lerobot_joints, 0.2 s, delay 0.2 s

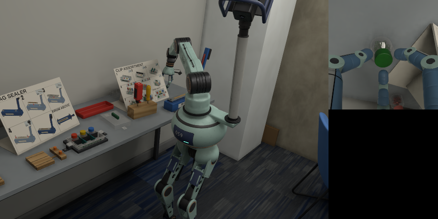R joints 126 70 54 13 65 -133, -395 -543 60, 12 0 -99, 99 1 12, 39, tips 0 -27 147, 24 14 147, -23 14 147. Torso joints 283. Base. Camera 1342 917 920, -69 -58 -43, -67 74 8
{"j1.pos": 126.1, "j2.pos": 70.0, "j3.pos": 54.4, "j4.pos": 12.9, "j5.pos": 64.6, "j6.pos": -132.9, "grip.pos": 28, "thumb_x.pos": 0.0, "thumb_y.pos": -27.4, "thumb_z.pos": 146.7, "index_x.pos": 24.2, "index_y.pos": 14.2, "index_z.pos": 146.5, "middle_x.pos": -23.5, "middle_y.pos": 13.9, "middle_z.pos": 146.7, "t1.pos": 283.0, "forward.pos": 0.0, "left.pos": 0.0, "turn_left.pos": 0.0}

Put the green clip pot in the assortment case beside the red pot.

{"j1.pos": 126.0, "j2.pos": 70.7, "j3.pos": 54.3, "j4.pos": 12.9, "j5.pos": 63.9, "j6.pos": -133.0, "grip.pos": 10, "thumb_x.pos": 0.0, "thumb_y.pos": -19.1, "thumb_z.pos": 146.7, "index_x.pos": 17.9, "index_y.pos": 10.5, "index_z.pos": 146.6, "middle_x.pos": -15.8, "middle_y.pos": 9.1, "middle_z.pos": 146.8, "t1.pos": 283.0, "forward.pos": 0.2, "left.pos": 0.0, "turn_left.pos": 0.0}
